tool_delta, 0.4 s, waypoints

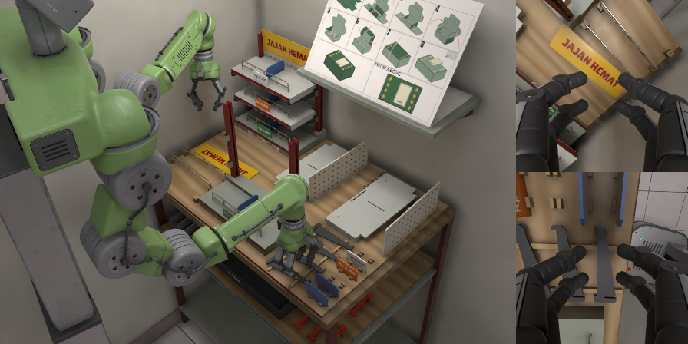R 30 1146 981, 4 100 -4, -70 0 -71, 33, tips 18 -25 146, 18 24 146, -18 24 146, -18 -25 146. L -220 973 1506, -1 98 -17, -100 0 6, 34, tips 19 25 147, 18 -24 147, -18 -24 147, -18 25 147. Base. Camera 2062, -4 64 77, 100 6 0

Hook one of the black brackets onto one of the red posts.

R506503519500495503501t500499500i500500500m500500500r500500500 L499500500500500500499i500500500m500500500r500500500 B500500500
